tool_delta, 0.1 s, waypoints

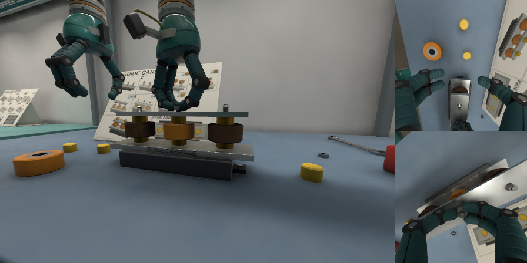R -34 0 261, 1 100 0, -73 0 69, 8, tips 0 -14 129, 12 10 130, -12 11 130. L -218 -34 315, 1 100 0, 28 -1 96, 58, tips 0 38 136, 12 -37 137, -12 -37 137. Base. Camera 101, 0 14 99, 100 0 0

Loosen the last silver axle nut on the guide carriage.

R500500500500500504502t500498500i500501500m500502500 L499500500500500500499t500500499i500500500m500499500 B500500500
